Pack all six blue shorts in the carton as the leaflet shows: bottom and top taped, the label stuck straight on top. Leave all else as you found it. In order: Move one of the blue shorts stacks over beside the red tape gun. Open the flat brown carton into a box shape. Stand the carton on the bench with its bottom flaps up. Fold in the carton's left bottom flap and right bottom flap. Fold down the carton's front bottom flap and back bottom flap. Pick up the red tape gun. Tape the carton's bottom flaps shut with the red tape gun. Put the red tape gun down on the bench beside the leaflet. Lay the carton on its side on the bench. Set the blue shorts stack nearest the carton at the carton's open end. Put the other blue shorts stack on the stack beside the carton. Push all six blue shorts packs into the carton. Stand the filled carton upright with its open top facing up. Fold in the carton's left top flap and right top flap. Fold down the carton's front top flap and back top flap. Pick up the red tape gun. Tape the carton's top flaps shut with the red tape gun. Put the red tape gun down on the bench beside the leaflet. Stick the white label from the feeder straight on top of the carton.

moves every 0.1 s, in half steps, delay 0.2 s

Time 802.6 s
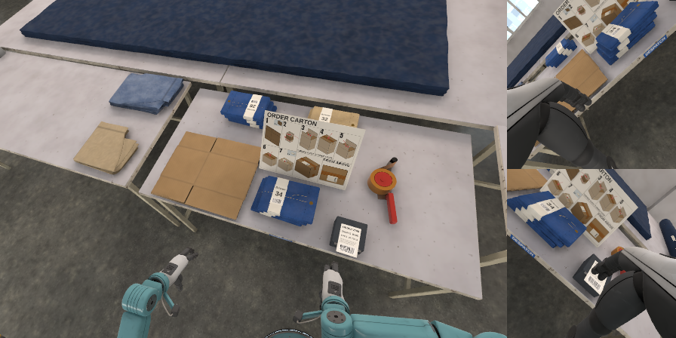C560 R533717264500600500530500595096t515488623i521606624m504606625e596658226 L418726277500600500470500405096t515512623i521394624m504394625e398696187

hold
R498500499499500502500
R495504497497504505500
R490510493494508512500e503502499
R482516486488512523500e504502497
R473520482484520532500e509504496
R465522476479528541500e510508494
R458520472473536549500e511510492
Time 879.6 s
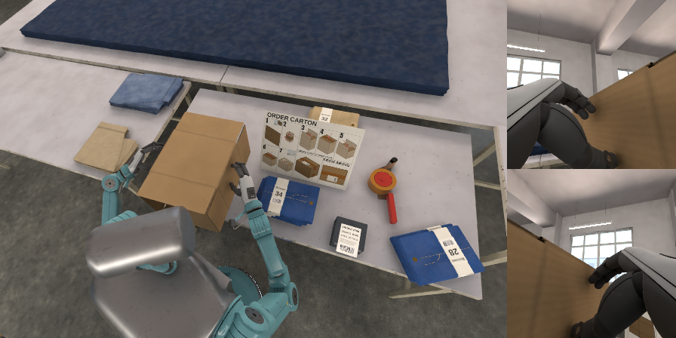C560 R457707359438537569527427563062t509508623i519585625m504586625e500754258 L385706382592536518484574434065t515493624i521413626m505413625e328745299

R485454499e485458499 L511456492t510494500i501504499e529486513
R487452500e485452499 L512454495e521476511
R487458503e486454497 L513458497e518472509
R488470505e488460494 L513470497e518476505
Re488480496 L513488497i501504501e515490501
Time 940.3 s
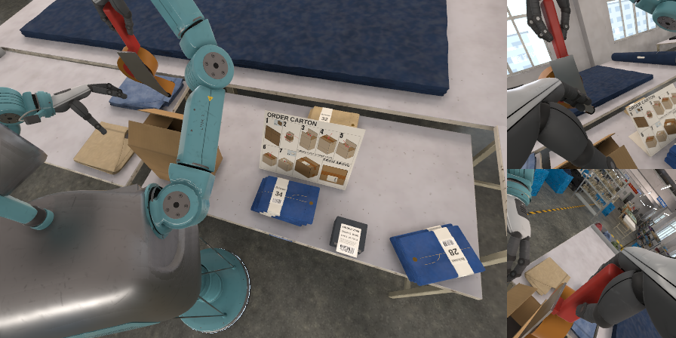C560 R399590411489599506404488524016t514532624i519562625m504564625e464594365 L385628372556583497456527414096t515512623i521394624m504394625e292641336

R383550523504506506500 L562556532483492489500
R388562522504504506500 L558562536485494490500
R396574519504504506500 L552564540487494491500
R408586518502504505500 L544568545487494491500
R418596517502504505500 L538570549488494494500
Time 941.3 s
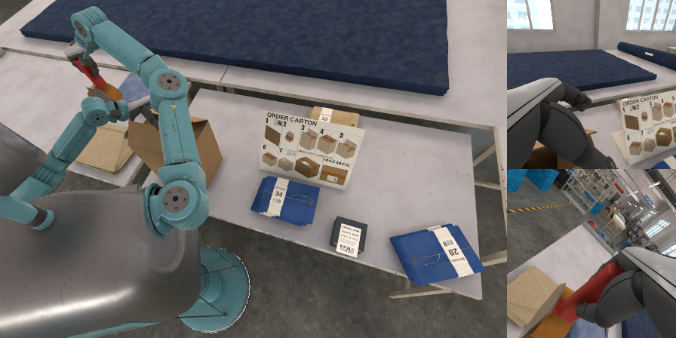C560 R346634421482598509407480531016t514532624i519562625m504564625e432615370 L411663395568571483467509406096t515512623i521394624m504394625e316659338

R491554500 L500530522
R498520499 L499512511
R501504498
hold
hold
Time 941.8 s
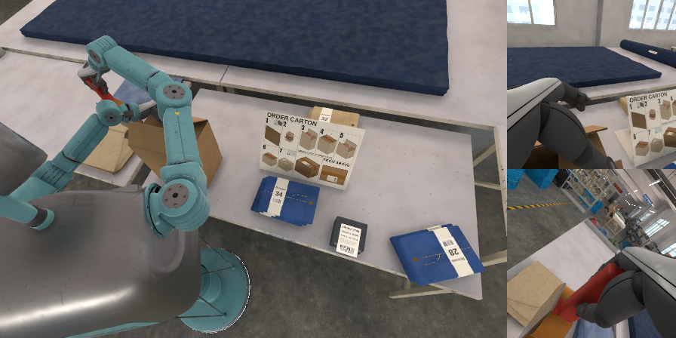C560 R343648421482598509407480531016t514532624i519562625m504564625e432622371 L411670401569570483468508406096t515512623i521394624m504394625e319661338

R503498499499500502500 L500508500
R505498498 L500520500
R510498498496498503500 L500538500
R515498497496498503500 L500552500
R517500497494500504500 L500562500
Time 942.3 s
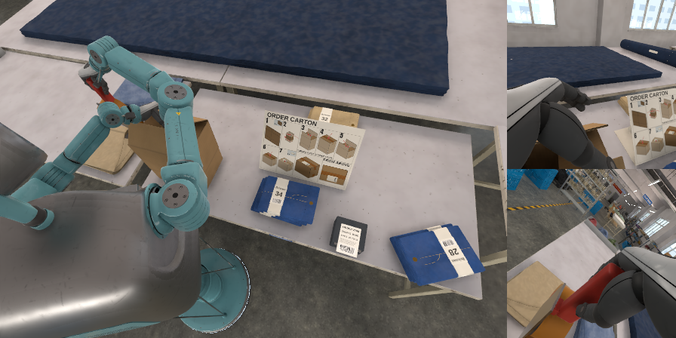C560 R344648421481598509407480531016t514532624i519562625m504564625e432622371 L411673401569570483468508406096t515512623i521394624m504394625e319662338

R518500496494500504500 L501564498
R516500495495498502500 L501560498
R516502495 L500554500
R513500496497500501500 L500548500
R512500499498500499500 L499542497m498502501
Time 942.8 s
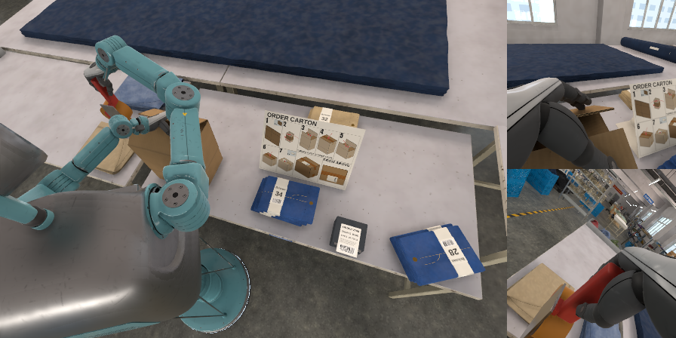C560 R348648420480598503407480531016t514532624i519562625m504564625e437624372 L411688401569570483468509406096t517513623i521394624m505392625e321668334

R507498499496500494500 L499534497t496500500
R504498497496500489500 L499528497t494500500
R503498499495500484500t503531487 L499524497m496503501
R504498502494500481500 Lt492500499
R501496503494500481500 Lt491501499m495502501
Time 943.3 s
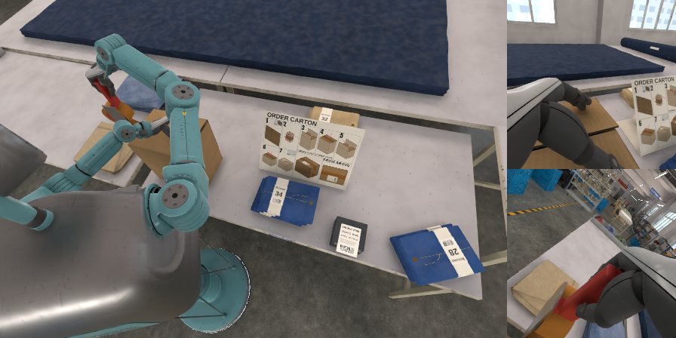C560 R350649419485599501406486532016t514531624i519562625m504564625e437623372 L411693401570570484468509406096t520512623i521394624m507393625e322670332

R500498500494500481500t503533486m500488495 Lt491500499m495502501
R500498500494502486500 Lt490500499m495502501
R503498499496502489500 Lt490500499m495502501
Rm501490496 Lt489500499m495503501
Lm495503501
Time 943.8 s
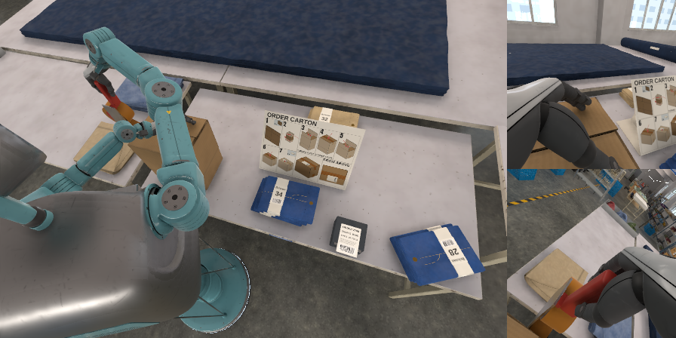C560 R350649419498600496405500533016t515531625i519562625m502562624e427617369 L411693401570570484469509406096t518512623i521394624m505393625e322670332

R506500501 Lt489500499m495503501
Lt488500498
Rt500532486m502490496
Lt488500498
L496520498
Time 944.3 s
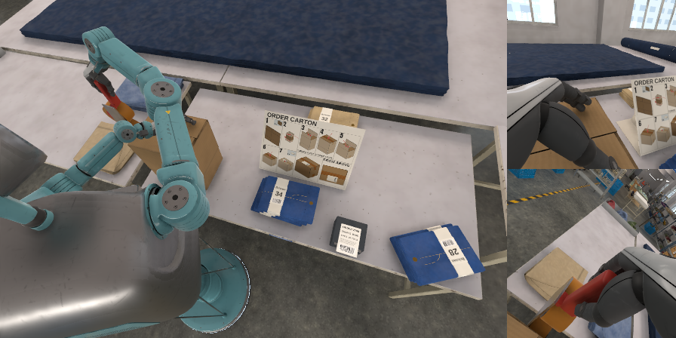C560 R350649419499600496406500533016t516531625i519562625m502562624e426617369 L412693401570569484469509405096t517512623i521394624m504394626e322670332

R504500500496500494500 L496520498498502504500
R502502501496500489500 Lt489500498m496502500
R502500501496500489500 Lt490500498
Lt492500498
R507500499
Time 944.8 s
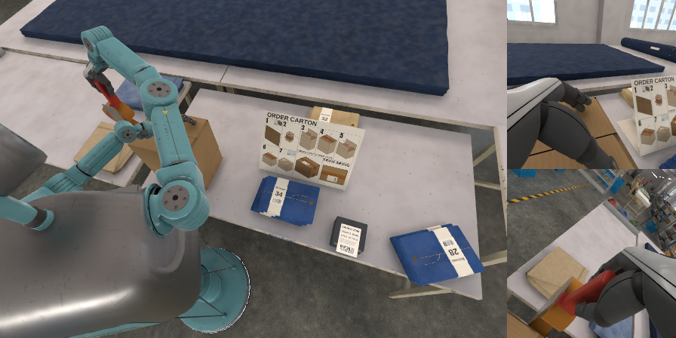C560 R350649419501600495405502533016t515532625i519563625m503563624e423616368 L412693401570569484469509405096t515512622i521394624m503394625e322670332

Lt496501499m497503500
hold
Lt498501499m497502501
Lt495500499m497502501
hold
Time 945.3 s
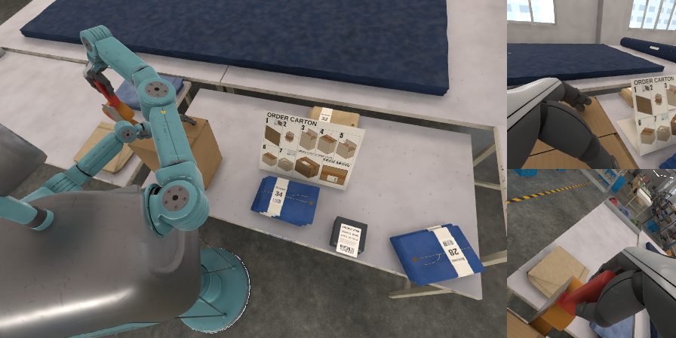C560 R350649419501600495406503533016t515532625i519563625m503563624e423616368 L412694401570570483468509406096t517513622i521394624m504394625e322670332

R505496498t499531486e488482496 Lt494499500
R505490498e484476492 Lt498500500e497498501
R505480498 Lt495499500
R507478499 Lt494499500
R507472499499500497500
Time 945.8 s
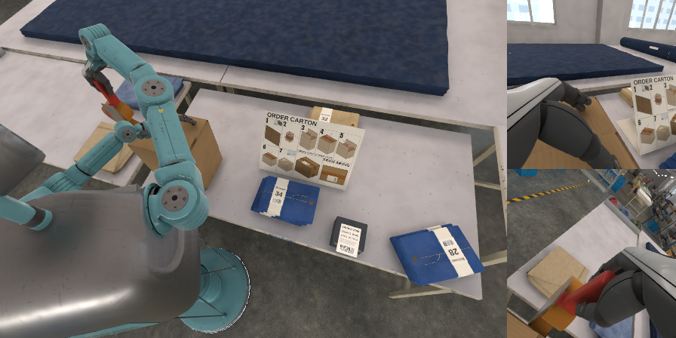C560 R350647419501600495406503533016t515532624i519563625m503563624e423613368 L412694401570570483468509406096t519513622i521394624m505394625e322670332

R511476496501500503500 Lm496501501
R516476495503500508500
R526480493505500516500 Lt494499500
R537482489507498526500
R550486485510498530500 Lt494498499
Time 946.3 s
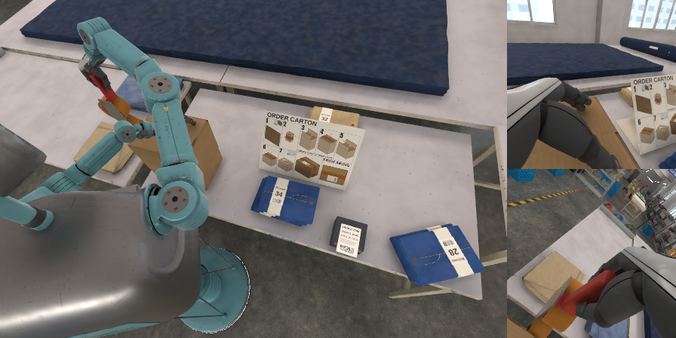C560 R352641419495600497406497533016t514532624i519562625m503563624e428612369 L411693401570570483468509406096t518512622i521394624m504394626e321670332

R561490482510500530500e622536508 Lm496501500
R565494479508500529500
R563500478505500525500 Lt494498500
R556504482504500518500
R545506487504500511500
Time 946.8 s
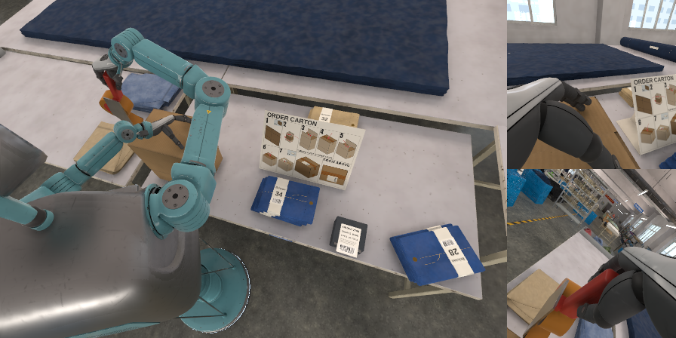C560 R365638414470595506410469531016t512532624i519562625m503564625e458622372 L411694401570570483468509406096t518512622i521394624m504393625e321670332

R534506490501500507500
R528508494 Lt497499500m496503501
R522508496 Lt495498500
R515506497500498500500t504532486i501480492m501488495
R507506499
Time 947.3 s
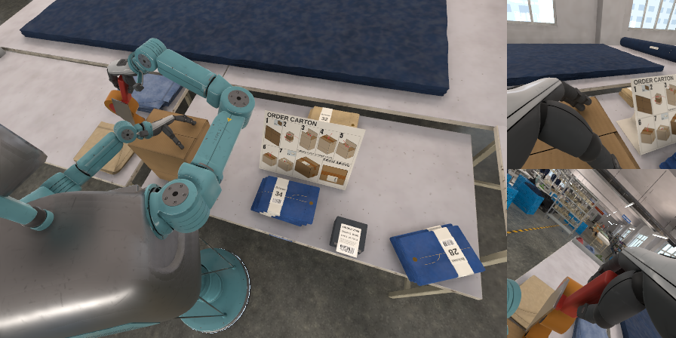C560 R375639411461592509413461530016t512531624i519562625m503564625e473628369 L411694401570570483468510406096t518511622i521394624m504393625e321670332

Lt496499499
R501504503i500481492 Lt499499499
Lt495498500m496504501
Ri500482493
Lt494496501
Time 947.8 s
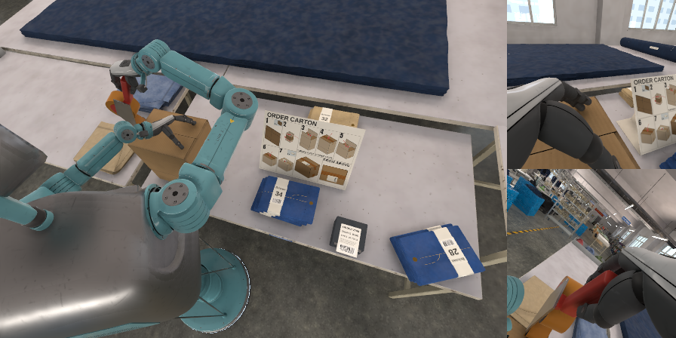C560 R376640410461592509413460529016t512531624i521561625m503564624e475629368 L411694401570570484468510406096t518512621i521394624m504393625e321670332

Rt504532486i498484494 Lt495496501
R504504502 L496512498
R509504500500500500500 L495504497t495496500m496505500
R515506497499500502500t505532486i499482493 L481496488t496497500
R521508495501500503500 L458492472
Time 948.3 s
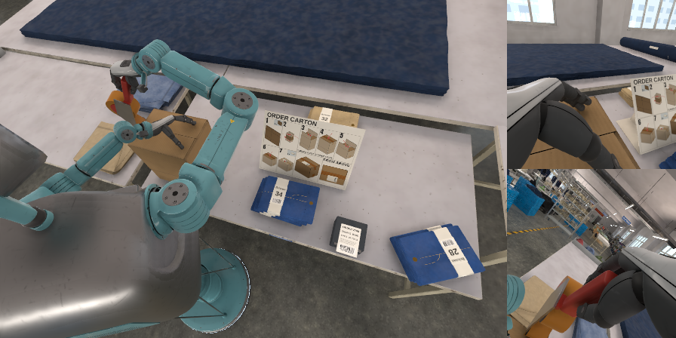C560 R376640410461592509413460529016t512532624i521562625m503564624e476629368 L411693400569570483468509406096t517510622i521394624m504392625e321670332

R524508492503500504500 L437490457m499504501
R525510490502500505500 L422492449t500503501m499502501
R525512490500500504500 L416496444t503504501m503497500
R524512492500500504500 L411498441t502504500
R528514489502500505500e532508481 L414502445m503496499
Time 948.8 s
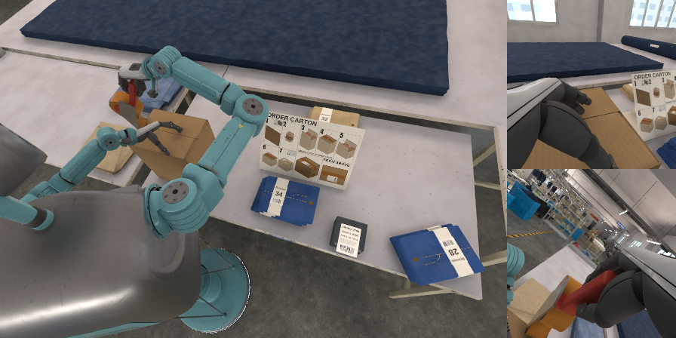C560 R382641408455589511416454529016t513532624i523561625m503564624e482632364 L397692391569571483468508405096t514509623i521394624m500398626e308673326

R532516489503500508500t505532486i498483493e540510473 L422508449
R542520488504500511500 L439512462m501499500
R550524485504500513500 L455516475
R556530482503498515500 L471516486
R559532481505498516500 L484514492
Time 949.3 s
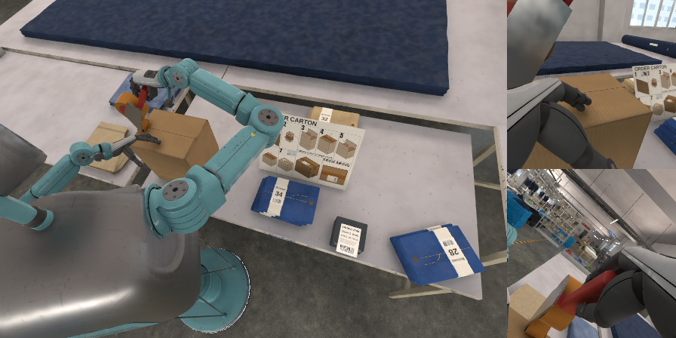C560 R391645406447583514421445527016t515532624i523562625m503564624e492636358 L377693378569570483468508406096t515512623i521394624m504393625e289674311

R557532480505500516500 L490512497m497503501
R554530482505500516500 L496510500m497505501
R545526487503500513500 Lm496505501
R533518492503500508500 Lm496506501
R518512496 Lm495507501
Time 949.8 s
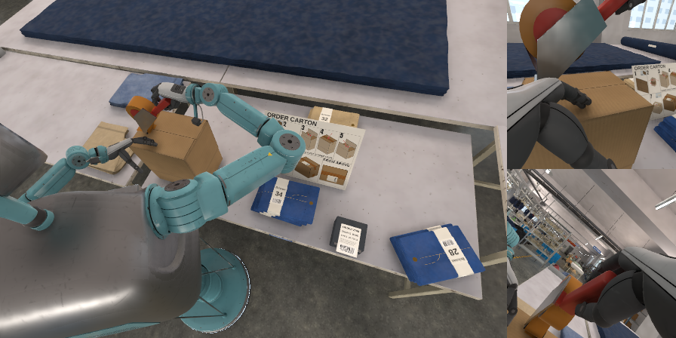C560 R406652400432571519433429524016t515532624i523562625m503564624e507647340 L374695377569570484468510406096t515512623i521394624m508390625e285674307

R508506497
R502502501499498497500t504532486i497481493m500489496 Lm494507501
Lm494507501
Lm493508502
Ri499480492m501490497
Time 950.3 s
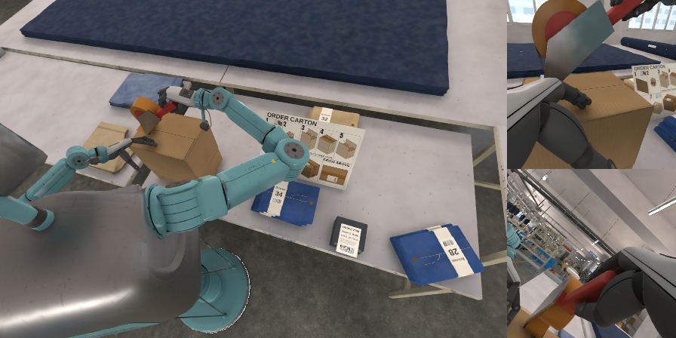C560 R408653400430569519435427522016t516532624i521563625m502563624e508648338 L374694377570570484468510406096t515513623i521394624m507392624e285674307

Lm493508502
Lm492508501
R500502500 Lm492509501
R505502498
R515502497
R531502491498500495500
R547500486496500494500t503532486i500479492
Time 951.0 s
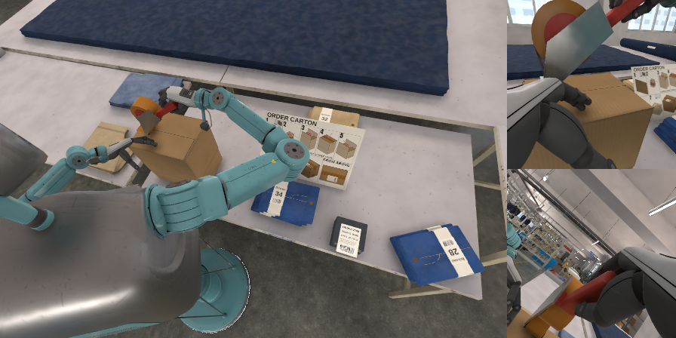C560 R409653399430569519435428522016t516532624i520563625m502563625e508648337 L375694377570570484468511406096t515512623i521394624m505394625e285674307

R556502483496500494500
R558502482496500494500e533458461
R558504482e532454460 Lm493505502
R558504482e528462458
R554504482498500495500e523468460
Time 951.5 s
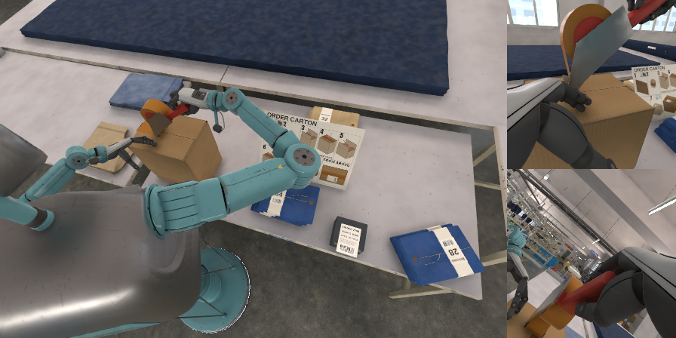C560 R421653396431570519434429523016t516532624i522563625m502563625e515643329 L374694377570570485468511406096t515512623i521394624m504395625e285673307

R548504484e518470464 Lm494504501
R544504484e516468468
R541504485e511488470
R540502487e506510470 Lm494504500
R545502487e501534467 Lm494504500
